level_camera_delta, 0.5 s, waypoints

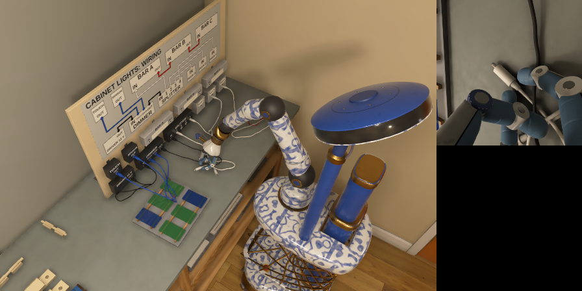R -89 1338 1032, -49 82 -29, 71 57 41, 28, tips 0 28 103, 17 9 146, -16 9 147. Base. Camera 1360, 0 76 65, 100 0 0

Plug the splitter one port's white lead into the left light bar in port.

R500506499500501500499t500500500i499500501m500500500 B500500500
